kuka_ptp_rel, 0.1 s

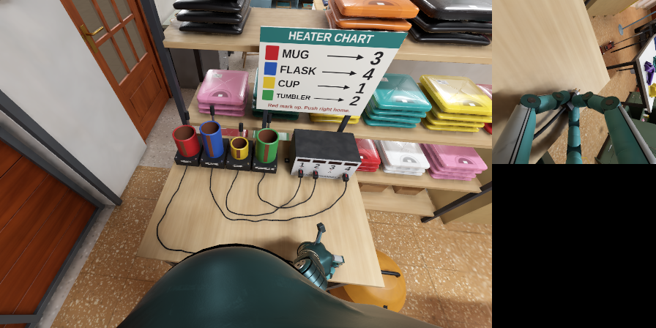R joints 70 -20 131 20 -77 76, 180 -309 25, -11 -70 -70, -91 -22 36, 9, tips 0 -16 151, 5 3 145, -15 8 151. Torso joints 707. Base. Camera 102 -12 733, 59 -10 -80, -17 -99 0

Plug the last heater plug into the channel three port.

PTP_REL {A1 -0.25, A2 0.33, A3 0.67, A4 -0.22, A5 -0.86, A6 0.57}
GRIP(13.9)
SET_index({index_x 1.0, index_y 0.0, index_z 1.0})
SET_middle({middle_x 0.0, middle_y -1.0, middle_z 0.0})
